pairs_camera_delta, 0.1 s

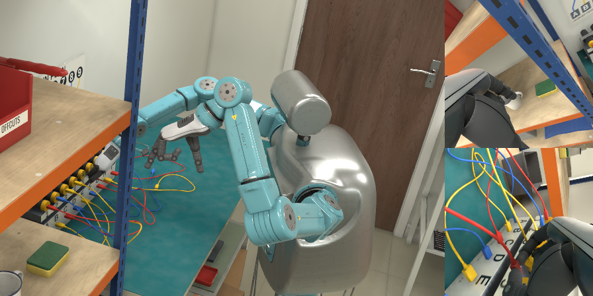R -421 99 1927, -63 61 48, -26 42 -87, 2, tips 18 35 106, 19 57 108, 7 46 62. L -108 41 1345, -14 88 46, 99 8 14, 72, tips 15 12 123, 16 -105 124, 6 -44 74. Base. Camera 1938, 14 -88 -46

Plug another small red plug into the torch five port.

R: position x=-1 y=+0 z=+0 rotation rx=-0.5 ry=-0.1 rz=+0.0 grip=-2 thumb thumb_x=+0 thumb_y=+8 thumb_z=-5 index index_x=+1 index_y=-8 index_z=-5 middle middle_x=+0 middle_y=+0 middle_z=+0 | L: position x=+0 y=+0 z=+0 grip=+1 thumb thumb_x=+0 thumb_y=+0 thumb_z=+0 index index_x=+0 index_y=+0 index_z=+0 middle middle_x=+0 middle_y=+0 middle_z=+0 | base forward=+0 left=+0 turn_left=+0.0
